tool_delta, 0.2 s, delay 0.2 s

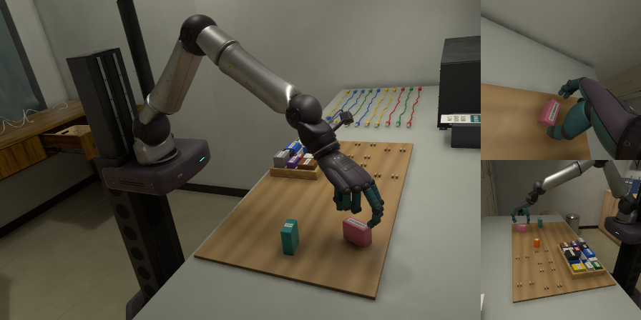R 172 439 648, 0 100 0, 58 0 -81, 69, tips 15 5 124, 23 89 125, 6 89 125, -10 40 66, -21 39 60. Base. Camera 1300, -7 40 92, 99 17 0

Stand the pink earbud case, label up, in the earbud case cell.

R500500523t500500500m500500500r500500499l500500500
